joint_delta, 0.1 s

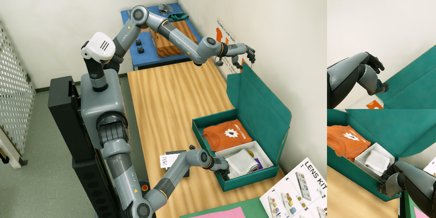R joints 2 63 -33 123 16 -55 57, 513 -261 75, 8 0 -100, 100 3 8, 0, tips 17 40 123, 24 54 125, 6 55 124, -13 56 121. L joints 132 46 -121 97 54 -47 103, 722 11 485, 51 0 -86, -86 1 -51, 40, tips 16 -19 123, 26 -75 125, 6 -75 124, -15 -75 121. Torso joints 695. Base. Camera 150 -935 1214, 12 71 -69, 97 -23 -6

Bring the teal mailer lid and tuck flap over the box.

R487499504510487492512500t502516494i499490496m500496498r500499500 L500500500501500500500501t500500500i500500500m500501500r500500500
